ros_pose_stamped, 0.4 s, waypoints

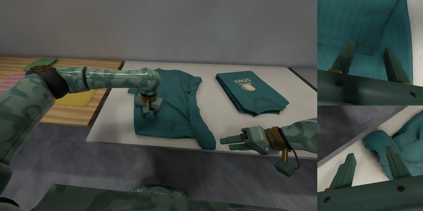R 323 -251 74, 11 56 -82, 13 81 57, 51. L 442 77 37, -17 4 -99, 20 98 1, 49. Base. Camera 166 6 487, 62 5 -78, 8 -100 0
right_pose: {position: {x: 0.3231, y: -0.2505, z: 0.0744}, orientation: {x: 0.078, y: 0.951, z: 0.299, w: 0.035}}
right_gripper: {position: 0.0509}
left_pose: {position: {x: 0.4425, y: 0.0772, z: 0.0372}, orientation: {x: -0.098, y: -0.991, z: -0.012, w: 0.086}}
left_gripper: {position: 0.0488}
base: {forward: 0.0000, left: 0.0000, turn_left: 0.000}

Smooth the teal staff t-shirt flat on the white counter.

right_pose: {position: {x: 0.3253, y: -0.2438, z: 0.0636}, orientation: {x: 0.113, y: 0.910, z: 0.397, w: 0.047}}
right_gripper: {position: 0.0479}
left_pose: {position: {x: 0.4430, y: 0.0772, z: 0.0295}, orientation: {x: -0.101, y: -0.992, z: -0.009, w: 0.081}}
base: {forward: -0.0001, left: 0.0000, turn_left: 0.000}
